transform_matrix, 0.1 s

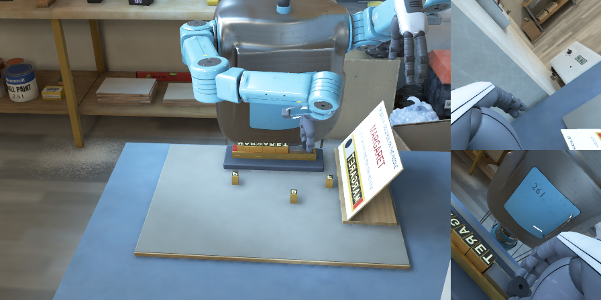R 448 13 70, 0 0 -100, -100 9 0, 23, tips 15 27 124, 24 66 125, 6 65 125. L 627 149 347, 0 0 -100, -100 0 0, 96, tips 15 12 123, 21 -106 124, 4 -106 125. Camera 1634 -278 816, -84 6 -53, 9 100 -3
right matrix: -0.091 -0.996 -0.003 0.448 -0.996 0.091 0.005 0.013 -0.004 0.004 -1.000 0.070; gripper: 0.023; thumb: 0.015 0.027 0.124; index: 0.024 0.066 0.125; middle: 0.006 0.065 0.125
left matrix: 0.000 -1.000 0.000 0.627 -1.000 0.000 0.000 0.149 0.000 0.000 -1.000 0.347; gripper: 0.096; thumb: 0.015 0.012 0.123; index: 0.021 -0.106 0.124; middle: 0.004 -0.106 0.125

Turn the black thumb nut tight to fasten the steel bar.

right matrix: -0.165 -0.986 -0.003 0.449 -0.986 0.165 0.005 0.013 -0.004 0.004 -1.000 0.070; gripper: 0.004; thumb: 0.018 0.052 0.116; index: 0.022 0.054 0.122; middle: 0.005 0.054 0.120
left matrix: 0.001 -1.000 -0.001 0.627 -1.000 -0.001 0.000 0.149 0.000 0.001 -1.000 0.347
